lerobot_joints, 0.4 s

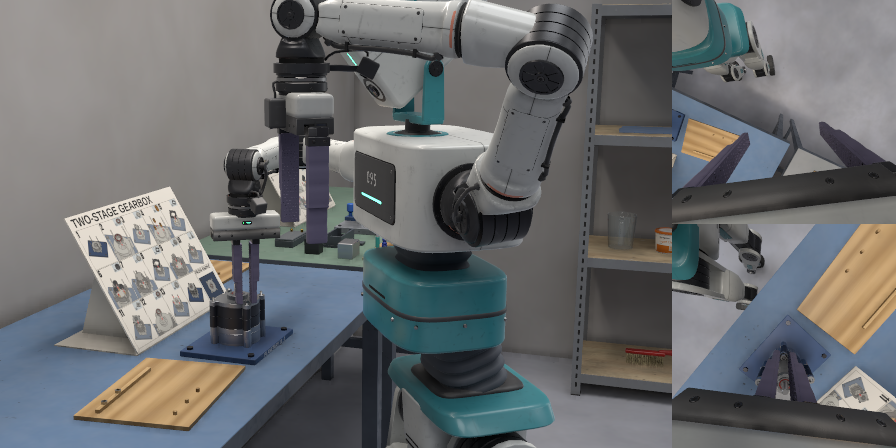R joints 95 78 -95 137 -89 90 -30, 306 -294 965, 0 0 -100, 100 -1 0, 16. L joints -7 135 35 107 -40 95 -143, 337 284 1225, 0 0 -100, 0 100 0, 128. Torso joints 394. Base. Camera 610 1371 1450, -27 -94 -20, -96 28 0
{"right_j1.pos": 95.5, "right_j2.pos": 78.3, "right_j3.pos": -94.6, "right_j4.pos": 137.1, "right_j5.pos": -88.8, "right_j6.pos": 89.5, "right_j7.pos": -30.4, "right_grip.pos": 13, "left_j1.pos": -6.5, "left_j2.pos": 134.6, "left_j3.pos": 35.4, "left_j4.pos": 107.4, "left_j5.pos": -40.2, "left_j6.pos": 95.3, "left_j7.pos": -142.8, "left_grip.pos": 100, "t1.pos": 393.6, "forward.pos": 0.0, "left.pos": 0.0, "turn_left.pos": 0.0}

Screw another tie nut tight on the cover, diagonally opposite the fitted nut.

{"right_j1.pos": 96.4, "right_j2.pos": 78.1, "right_j3.pos": -95.4, "right_j4.pos": 137.1, "right_j5.pos": -88.7, "right_j6.pos": 89.6, "right_j7.pos": -79.6, "right_grip.pos": 13, "left_j1.pos": -6.5, "left_j2.pos": 134.6, "left_j3.pos": 35.4, "left_j4.pos": 107.4, "left_j5.pos": -40.1, "left_j6.pos": 95.4, "left_j7.pos": -142.8, "left_grip.pos": 100, "t1.pos": 393.2, "forward.pos": 0.0, "left.pos": 0.0, "turn_left.pos": 0.0}
